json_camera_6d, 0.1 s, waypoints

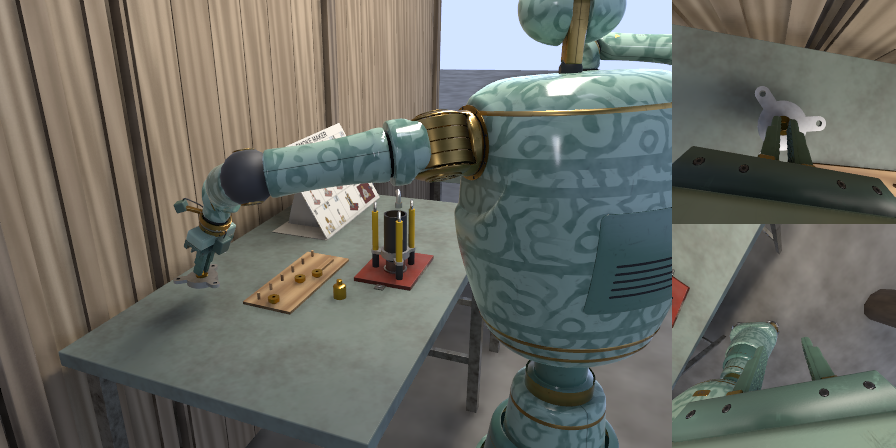R 608 -231 1444, 4 94 35, 89 -19 41, 48. L -309 101 1325, -33 78 53, 51 -33 80, 10. Base. Camera 654, -4 -93 -36
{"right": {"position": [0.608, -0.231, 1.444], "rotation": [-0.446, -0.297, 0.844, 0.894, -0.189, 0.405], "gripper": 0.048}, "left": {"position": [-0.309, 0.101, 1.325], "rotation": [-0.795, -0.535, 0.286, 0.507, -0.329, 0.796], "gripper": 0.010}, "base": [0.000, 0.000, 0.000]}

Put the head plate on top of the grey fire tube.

{"right": {"position": [0.609, -0.231, 1.445], "rotation": [-0.457, -0.303, 0.836, 0.889, -0.198, 0.414], "gripper": 0.048}, "left": {"position": [-0.245, 0.059, 1.327], "rotation": [-0.780, -0.539, 0.319, 0.542, -0.324, 0.776], "gripper": 0.000}, "base": [0.000, 0.000, 0.000]}
